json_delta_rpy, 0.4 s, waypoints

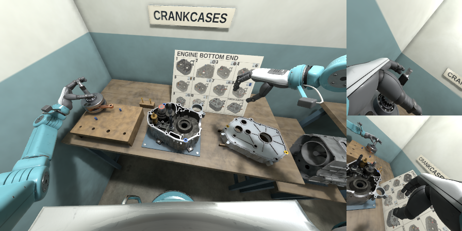R 472 -277 303, 23 18 -96, 74 60 29, 48, tips 15 15 125, 21 78 125, 4 78 126. L 622 429 224, 56 -83 0, -80 -55 -24, 96, tips 15 12 123, 24 -105 124, 7 -106 125. Base. Camera 140 -1 604, 61 -1 -79, -2 -100 0

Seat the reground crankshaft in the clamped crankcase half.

{"right": {"position": {"x": 0.6, "y": -0.1, "z": -0.2}, "thumb": {"thumb_x": 0.1, "thumb_y": -0.2, "thumb_z": 0.0}, "index": {"index_x": 0.0, "index_y": 0.2, "index_z": 0.5}, "middle": {"middle_x": 0.0, "middle_y": 0.1, "middle_z": 0.2}}, "left": {"position": {"x": 16.4, "y": -33.6, "z": -13.0}, "rotation": {"roll": 0.1, "pitch": 0.0, "yaw": 0.0}, "thumb": {"thumb_x": 0.0, "thumb_y": -0.6, "thumb_z": 0.4}, "index": {"index_x": -0.1, "index_y": 0.1, "index_z": 0.1}, "middle": {"middle_x": -0.1, "middle_y": 0.2, "middle_z": -0.1}}, "base": {"forward": -0.2, "left": 0.2, "turn_left": 0.0}}
